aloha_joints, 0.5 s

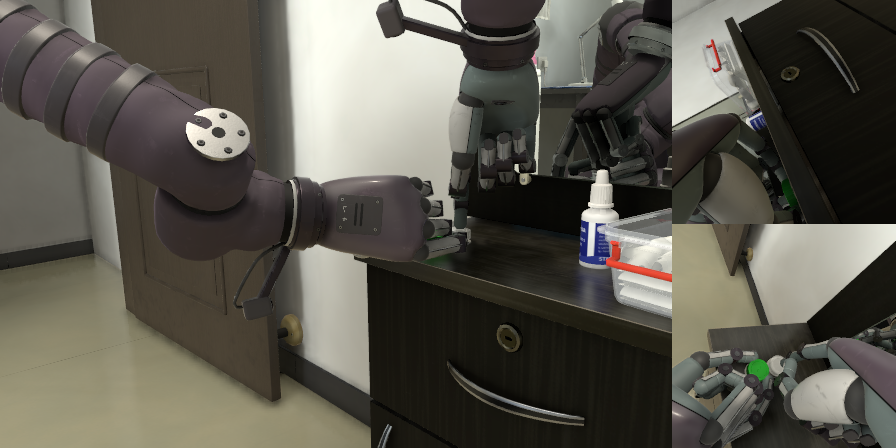R joints 59 47 72 76 -58 65 -14, 643 -474 664, -20 -7 -98, 91 37 -21, 0, tips 35 88 105, 30 119 140, 5 32 67, -9 30 61, -22 31 56. L joints -53 78 1 59 35 -29 -124, 668 -417 635, 98 -4 -21, 4 100 -1, 10, tips 15 -25 139, 14 -61 140, 7 -38 65, -9 -36 57, -23 -36 52. Torso joints 182. Camera 92 -680 789, 81 54 -21, 55 -84 -4
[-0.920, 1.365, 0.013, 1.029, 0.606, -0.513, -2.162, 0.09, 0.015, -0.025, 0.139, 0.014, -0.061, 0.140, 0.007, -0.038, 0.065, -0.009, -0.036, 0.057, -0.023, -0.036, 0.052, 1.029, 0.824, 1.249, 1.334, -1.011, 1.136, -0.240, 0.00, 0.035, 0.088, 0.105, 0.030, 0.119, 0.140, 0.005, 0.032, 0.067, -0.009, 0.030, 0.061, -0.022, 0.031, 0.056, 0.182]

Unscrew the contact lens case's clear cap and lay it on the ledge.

[-0.940, 1.382, -0.018, 0.981, 0.737, -0.515, -2.252, 0.00, 0.018, -0.064, 0.123, 0.020, -0.021, 0.118, 0.007, -0.038, 0.065, -0.009, -0.036, 0.057, -0.024, -0.036, 0.052, 0.995, 0.837, 1.207, 1.314, -1.033, 1.188, -0.233, 0.00, 0.035, 0.089, 0.106, 0.027, 0.101, 0.145, 0.005, 0.032, 0.067, -0.008, 0.029, 0.062, -0.022, 0.031, 0.056, 0.181]
